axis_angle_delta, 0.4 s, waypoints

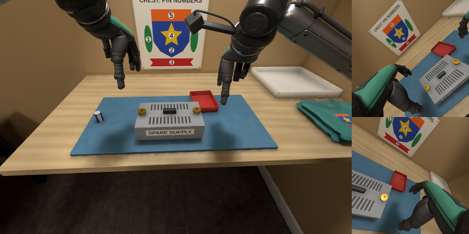R 506 -157 184, -1 -1 -100, 97 -25 0, 87, tips 15 -5 124, 23 94 126, 6 99 125, -10 40 66, -22 39 60. L 510 95 234, 0 0 -100, -99 15 0, 86, tips 15 5 124, 24 -94 126, 6 -99 125, -10 -40 66, -21 -39 60. Base. Head -3 33. Camera 149 -5 393, 76 -4 -65, -5 -100 1

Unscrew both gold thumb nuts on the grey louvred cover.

right position: 1.6 3.8 -3.0; rotation: -0.02 -0.02 -1.00 24.8; gripper: 5.1; thumb: 0.0 2.0 0.0; index: 0.1 -1.7 0.0; middle: 0.0 -1.9 0.0; ring: 0.0 0.0 0.0; little: 0.0 0.0 0.0
left position: 0.7 -0.2 -3.4; rotation: -0.01 -0.01 -1.00 34.4; gripper: 5.1; thumb: 0.0 -2.0 0.0; index: 0.0 1.8 0.0; middle: 0.0 1.9 0.0; ring: 0.0 0.0 0.0; little: 0.0 0.0 0.1
base: 0.0 0.0 0.0
